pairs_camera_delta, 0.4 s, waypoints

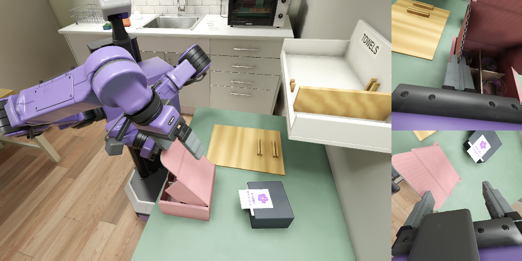R -33 39 455, 44 59 68, 77 13 -62, 90. L -54 84 670, 90 39 17, -15 67 -73, 2. Base. Camera 1418, -6 -73 -68

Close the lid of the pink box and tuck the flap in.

R: position x=+4 y=+1 z=+2 rotation rx=-0.6 ry=-0.8 rz=-0.3 grip=+1 | L: position x=+0 y=+0 z=+0 rotation rx=-0.2 ry=+0.1 rz=-0.4 grip=-1
